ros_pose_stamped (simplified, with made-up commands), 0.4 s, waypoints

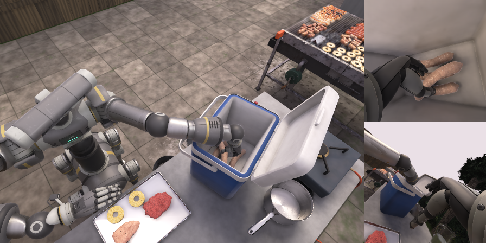R 563 33 309, 11 73 -67, 11 66 74, 81, tips 13 -11 103, 18 89 104, 3 89 106, -10 90 102, -24 88 86. L 621 560 118, -37 -29 -88, -50 -73 45, 41, tips 13 -12 105, 18 -66 105, 4 -66 105, -10 -67 102, -23 -68 92. Camera 873 84 1047, -46 36 -81, 58 81 3
right_pose: {position: {x: 0.5626, y: 0.0332, z: 0.3085}, orientation: {x: 0.071, y: 0.912, z: 0.404, w: 0.028}}
right_gripper: {position: 0.0806}
right_thumb: {thumb_x: 0.0127, thumb_y: -0.0106, thumb_z: 0.1032}
right_index: {index_x: 0.0177, index_y: 0.0893, index_z: 0.1041}
right_middle: {middle_x: 0.0033, middle_y: 0.0893, middle_z: 0.1056}
right_ring: {ring_x: -0.0102, ring_y: 0.0901, ring_z: 0.1022}
right_little: {little_x: -0.0237, little_y: 0.0879, little_z: 0.0857}
left_pose: {position: {x: 0.6208, y: 0.5602, z: 0.1176}, orientation: {x: 0.922, y: -0.302, z: -0.132, w: 0.203}}
left_gripper: {position: 0.0413}
left_thumb: {thumb_x: 0.0128, thumb_y: -0.0124, thumb_z: 0.1047}
left_index: {index_x: 0.0179, index_y: -0.0663, index_z: 0.1051}
left_middle: {middle_x: 0.0037, middle_y: -0.0664, middle_z: 0.1051}
left_ring: {ring_x: -0.0103, ring_y: -0.0667, ring_z: 0.1024}
left_little: {little_x: -0.0227, little_y: -0.0682, little_z: 0.0915}

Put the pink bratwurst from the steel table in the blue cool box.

right_pose: {position: {x: 0.5625, y: 0.0332, z: 0.3088}, orientation: {x: 0.071, y: 0.912, z: 0.404, w: 0.028}}
right_thumb: {thumb_x: 0.0125, thumb_y: -0.0103, thumb_z: 0.1033}
right_index: {index_x: 0.0178, index_y: 0.0890, index_z: 0.1043}
right_middle: {middle_x: 0.0035, middle_y: 0.0892, middle_z: 0.1055}
right_ring: {ring_x: -0.0102, ring_y: 0.0895, ring_z: 0.1025}
left_pose: {position: {x: 0.6181, y: 0.5574, z: 0.1724}, orientation: {x: 0.922, y: -0.303, z: -0.132, w: 0.202}}
left_gripper: {position: 0.0479}
left_thumb: {thumb_x: 0.0128, thumb_y: -0.0088, thumb_z: 0.1047}
left_index: {index_x: 0.0179, index_y: -0.0698, index_z: 0.1051}
left_middle: {middle_x: 0.0037, middle_y: -0.0698, middle_z: 0.1051}
left_ring: {ring_x: -0.0103, ring_y: -0.0706, ring_z: 0.1024}
left_little: {little_x: -0.0227, little_y: -0.0715, little_z: 0.0915}
